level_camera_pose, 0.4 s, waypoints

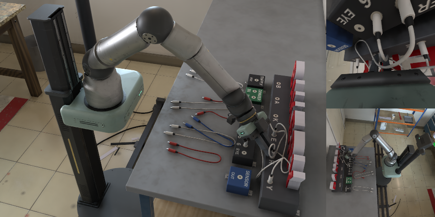R 321 862 782, 54 68 -50, 69 -1 72, 11. Base. Camera 1764, -2 65 76, 100 4 0
R580716446554568450569499572011 B500500500

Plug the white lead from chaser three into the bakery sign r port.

R580715446553568449569500572023 B500501500
